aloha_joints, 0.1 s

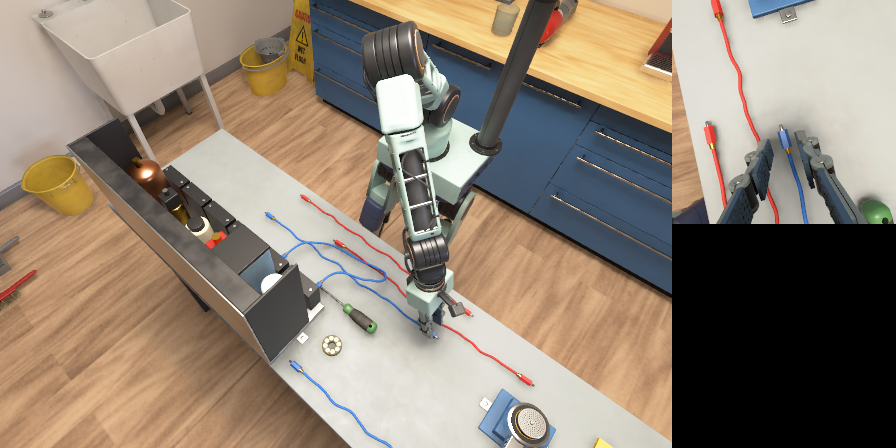R joints -4 40 35 117 -25 22 -37, 393 303 59, 0 26 -97, 100 -1 0, 32. Torso joints 430. Base. Camera 791 365 976, -42 -39 -82, -66 75 -2
[-0.064, 0.706, 0.610, 2.037, -0.428, 0.389, -0.646, 0.23, 0.430, 0.000, 0.000, 0.000]

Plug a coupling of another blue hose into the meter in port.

[-0.069, 0.719, 0.604, 2.033, -0.436, 0.383, -0.651, 0.23, 0.430, 0.000, 0.000, 0.000]
